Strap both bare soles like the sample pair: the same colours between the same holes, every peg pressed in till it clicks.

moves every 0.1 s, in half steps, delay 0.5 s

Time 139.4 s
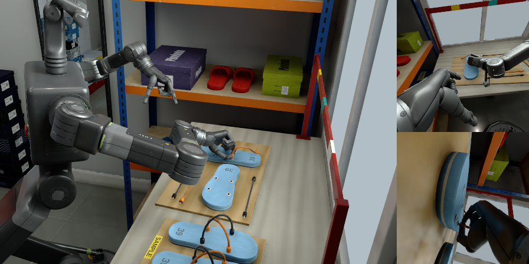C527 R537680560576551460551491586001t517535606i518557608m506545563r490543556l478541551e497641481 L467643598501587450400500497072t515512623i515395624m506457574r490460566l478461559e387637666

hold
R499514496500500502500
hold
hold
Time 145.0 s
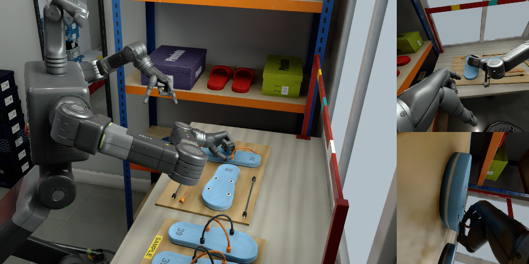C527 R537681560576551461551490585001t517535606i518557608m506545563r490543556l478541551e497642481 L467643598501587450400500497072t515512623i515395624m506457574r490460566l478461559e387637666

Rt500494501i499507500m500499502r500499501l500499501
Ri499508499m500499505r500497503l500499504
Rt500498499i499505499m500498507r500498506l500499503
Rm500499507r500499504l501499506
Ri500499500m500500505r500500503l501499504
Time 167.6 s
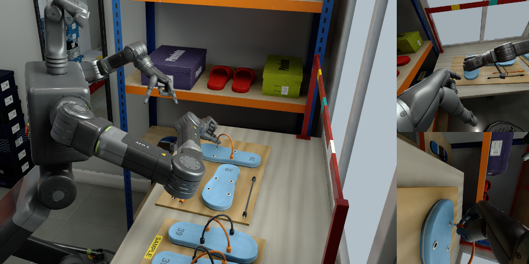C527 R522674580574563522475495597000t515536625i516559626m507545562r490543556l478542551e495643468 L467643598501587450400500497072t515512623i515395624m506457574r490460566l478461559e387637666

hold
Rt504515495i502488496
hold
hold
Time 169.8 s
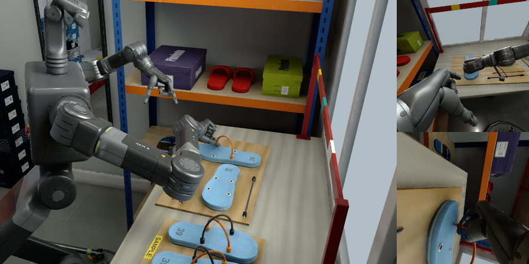C527 R521677580576561522475497597000t514537625i516559626m507545562r490543556l478542551e494645469 L467643598501587450400500497072t515512623i515395624m506457574r490460566l478461559e387637666

hold
R500506498
hold
hold
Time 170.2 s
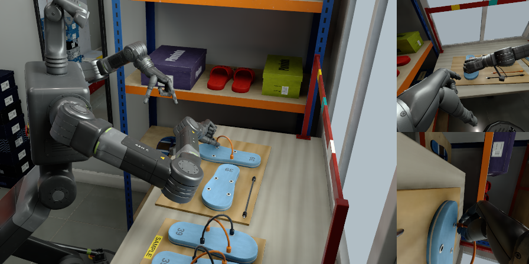C527 R521677580575562524475493596000t514538624i518559626m507545563r490543556l478542551e493646468 L467643598501587450400500497072t515512623i515395624m506457574r490460566l478461559e387637666

Rt508523490i504476490
hold
hold
hold
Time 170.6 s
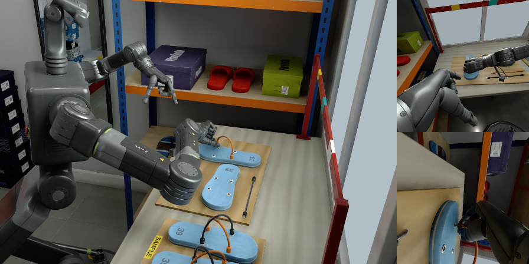C527 R521678580574562526475491596000t513538624i516559626m507545562r490543556l478542551e493647467 L467643598501587450400500497072t515512623i515395624m506457574r490460566l478461559e387637666

R500500498498500500500t507522491i504478491
R500498498496500499500t506516494i503484494
Rt502505499i501494499
R498500498498500500500t499500500i500501500
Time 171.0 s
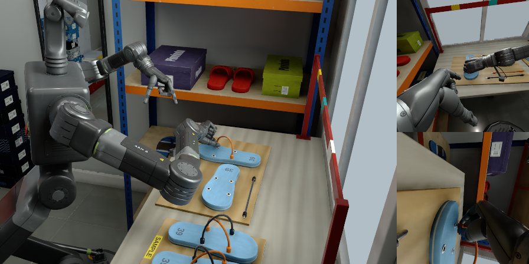C527 R521678580574562526475491596000t513538624i516559626m507545562r490543556l478542551e493647467 L467643598501587450400500497072t515512623i515395624m506457574r490460566l478461559e387637666

R498500498t499499500
Rt500499499i500501499
Rt500498499i499502499
Rt500494500i499505500m500500502r500499501l500499501
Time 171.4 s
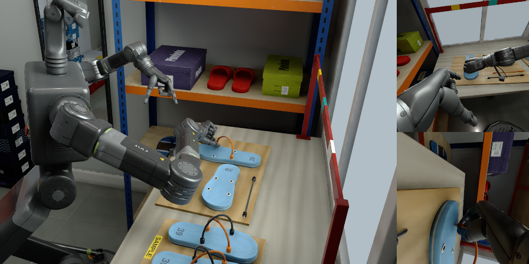C527 R522678580574562525475492596000t515537624i516559626m507545562r490543556l478542551e493646467 L467643598501587450400500497072t515512623i515395624m506457574r490460566l478461559e387637666

Rt501494500r500499502
Rt501496500i500501500m500500505r500498506l501498505
Rt501499500i500498499m500497506r500499504l501499504
R498496500m499499507r500499507
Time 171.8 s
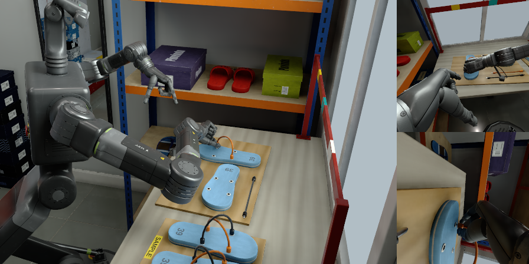C527 R522678580575562524475493596003t513535625i515562626m507545562r490543556l478542551e493646467 L467643598501587450400500497072t515512623i515395624m506457574r490460566l478461559e387637666

R500488500498500500500i500499500l500500502
R500478500494500497500m500501504r500499503
R500476500494500497500m500500502r500500502l500500502
R498480500494500499500m500500502l500500502
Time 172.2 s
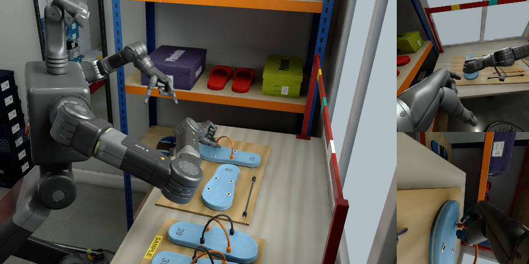C527 R521678580575562524475493596010t514530624i515566626m507544565r490542559l478540553e493646467 L467643598501587450400500497072t515512623i515395624m506457574r490460566l478461559e387637666

hold
hold
Rl501500501
Rt501503500i501496500
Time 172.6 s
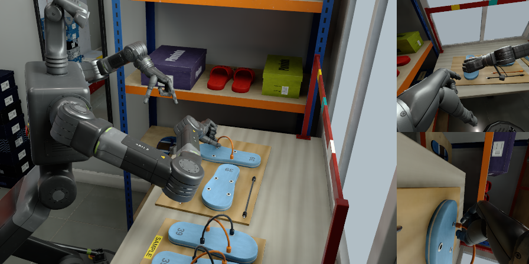C527 R522676580575562523475495597009t514530624i515564626m506543572r490540565l478540557e494644468 L467643598501587450400500497072t515512623i515395624m506457574r490460566l478461559e387637666

Rt501505500i501494500
Ri500494500
Rt500504500i500494500
Rt500504500i501494500
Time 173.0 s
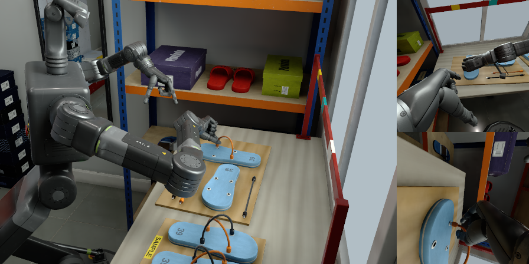C527 R522674580575562521475498597009t514530624i515564626m506543574r490540566l478540559e495642469 L467643598501587450400500497072t515512623i515395624m506457574r490460566l478461559e387637666

Rt500504500i501493499
Rt500504500i501493499
R500498498t500505500i501493498
Rt500506500i501493498
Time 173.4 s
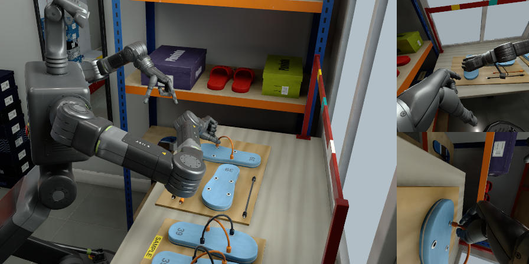C527 R522674580575562521475497597001t515534624i516558626m506543574r490540566l479540559e495642469 L467643598501587450400500497072t515512623i515395624m506457574r490460566l478461559e387637666

Rt500507499i501497499
Rt500505498i501493498r500500499
Rt501509496i502488496m500500498r500500498l500500499
Rt501514495i503484495m500500497r500500497l500500497
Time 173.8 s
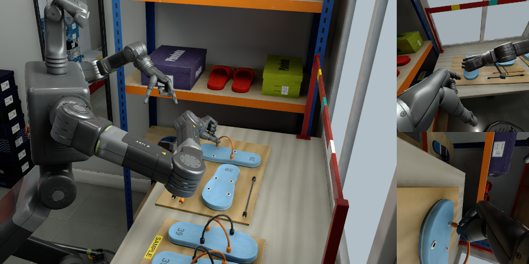C527 R521674580575562522475497597000t515537625i516554626m506543574r490540566l479540559e495642469 L467643598501587450400500497072t515512623i515395624m506457574r490460566l478461559e387637666

Ri503484494m500500497r500500497
Rm500500497r500500497l501500498
R500502498496500498500m500500497r500500497l501501498
Rm500500497r500500497l500500498
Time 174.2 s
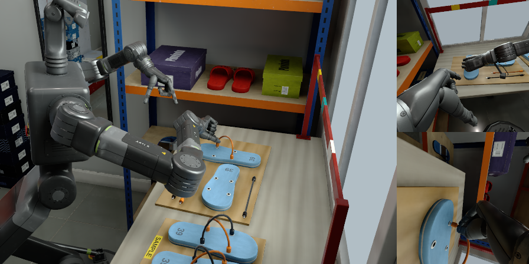C527 R521674580575562521475497597000t515539625i516555626m506543574r490540566l479540559e495642469 L467643598501587450400500497072t515512623i515395624m506457574r490460566l478461559e387637666

R498502498496500499500m500500497r500500497l500500498
Rm500500497r500500497l500500498
Rm500500497l500501498
Rm500500497r499501498l500501498
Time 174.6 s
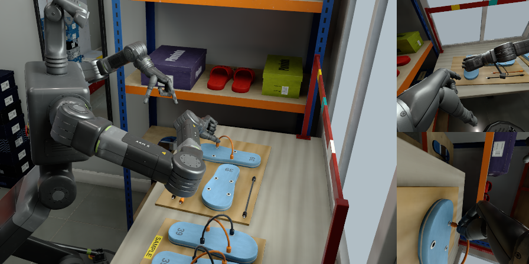C527 R522673580575562521475498597000t516540625i518555627m506543570r490540562l479540556e495642469 L467643598501587450400500497072t515512623i515395624m506457574r490460566l478461559e387637666

Rm500501498
Rr500501499l500501499
Rm500501499r500501499l500501499
Rm500501499
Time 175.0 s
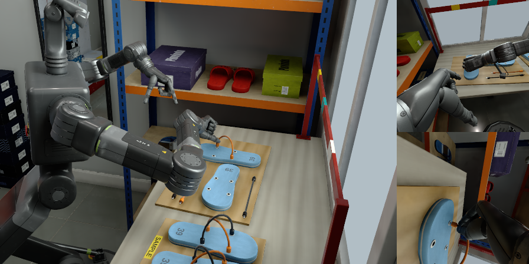C527 R522674580576562520475500597000t516540625i517555627m506543566r491540559l479540553e495641470 L467643598501587450400500497072t515512623i515395624m506457574r490460566l478461559e387637666

Rr500501499
Rr500501499
hold
Rt501514495i502483494
R498506498502500500500t502524490i504473488m500500501r500500501l500499501
R496510498504500501500t503535482i506462479
R497514496504500502500t504537480i507461477
R497516496504500502500r499501499l500501500
R499520496504500502500m500500499
R499520496504500502500t505537480l501500499
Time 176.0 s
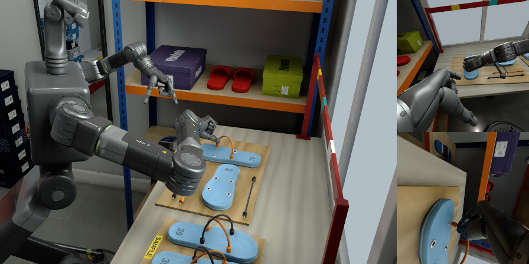C527 R522674580576562520475500597000t516540625i518555627m506545563r490542556l478542551e495641470 L467643598501587450400500497072t515512623i515395624m506457574r490460566l478461559e387637666

R499522496
R499520496501500504500
R499518496501500504500
R499520494t505537480
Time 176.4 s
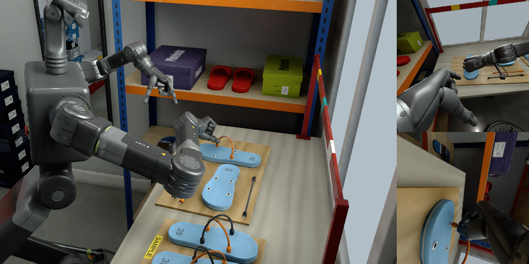C527 R521674580576561522475497597000t515540625i516554626m506545563r490543557l478541552e495643469 L467643598501587450400500497072t515512623i515395624m506457574r490460566l478461559e387637666

hold
R501518496499502504500t504529485i507466482
Ri507467482m500500501
Rt504528486i507467483r500500501l500500501
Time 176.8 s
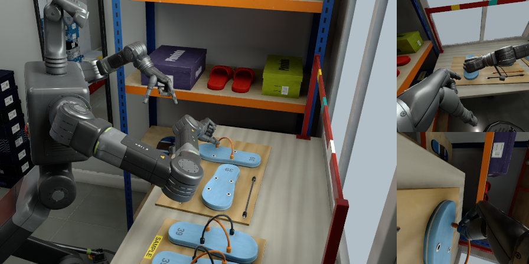C527 R521676580576561524474494596000t515540625i516554626m506545563r490543556l478542551e494645468 L467643598501587450400500497072t515512623i515395624m506457574r490460566l478461559e387637666

Rt503523489i505472487
Rt503519492i505477490m500499502r500499502
Rt503521491i505476489l501499501
Rt503522490i505475488
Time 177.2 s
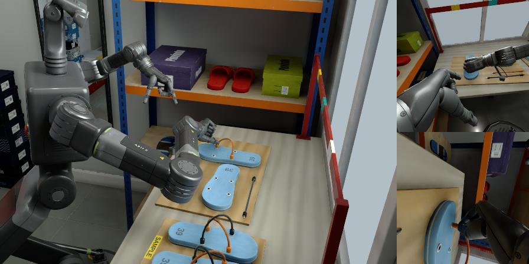C527 R521676580576561525474493596000t515543624i516553626m506545562r490543556l478541551e493646467 L466643598501587450400500497072t515512623i515395624m506457574r490460566l478461559e387637666

Rt502518493i504478491m500500501r500500501l501500501
Rt502512496i503484494m500500502r500500501l500500501
Rt501506498i502489496m500500503r500499502l500500502
Rt501508497i502489496m500500503r500499502l501499502
R501518494t502507498i502490497r500499502l501499502
Rt503507498m500500502r500500502
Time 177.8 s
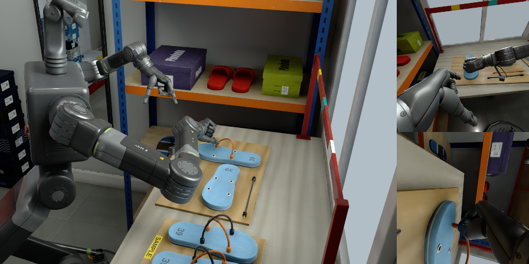C527 R521676580576561525475492596000t515543624i516553626m506544565r490542558l478541552e493646468 L466643598501587450400500497072t515512623i515395624m506457574r490460566l478461559e387637666

Rl500500501
Ri501489496r500500501l500500501
hold
hold
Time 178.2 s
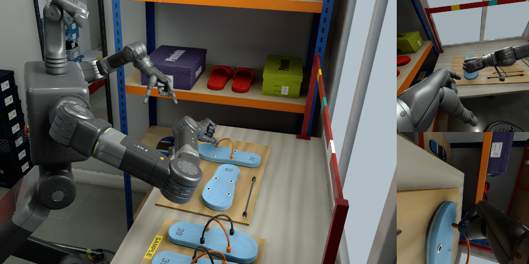C527 R521676580575561525475492596000t513543624i516554626m506544568r490541560l478540554e493646468 L466643598501587450400500497072t515512623i515395624m506457574r490460566l478461559e387637666

hold
hold
R502514496498500502500
hold
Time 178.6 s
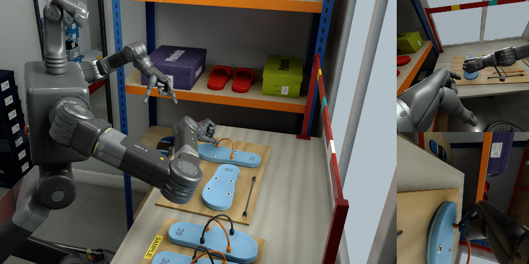C527 R521676580575561525475492596000t511543624i516554626m506544570r490541562l478540556e493646467 L466643598501587450400500497072t515512623i515395624m506457574r490460566l478461559e387637666

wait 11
R502504496
R502496496
R502496496t504501500i501493498m500500502r500500501l501500501
Rt504492500i500503499m500500503r500500502l501500502
Rt504486501i499510499m500500504r500500502l501499502
Rt504485501i499512499r500500502l500500502
Rt502489501
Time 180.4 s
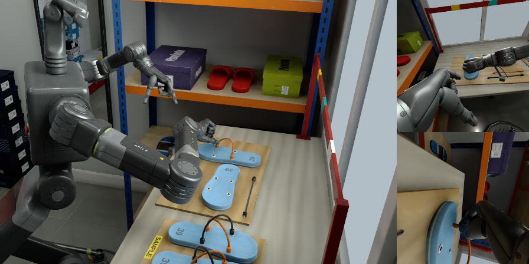C527 R521676580575561525475492596000t511544624i516554626m506544570r490541562l478540556e493646467 L466643598501587450400500497072t515512623i515395624m506457574r490460566l478461559e387637666

Rt500497500i499503500r500499501l500500501
Rr500499501
hold
R498494500498500500500
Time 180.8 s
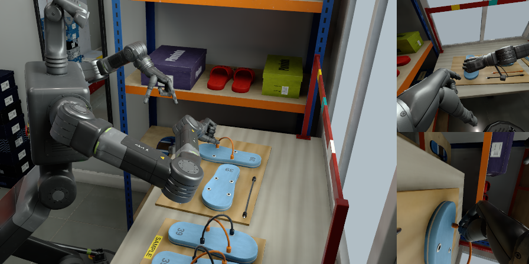C527 R521676580575562524475493597000t514538624i516557625m506544573r490541564l479539558e493645467 L467643598501587450400500497072t515512623i515395624m506457574r490460566l478461559e387637666

R498492500
R492490497498500500500
R487488494
R477478491
R469470490498502500500e506480497
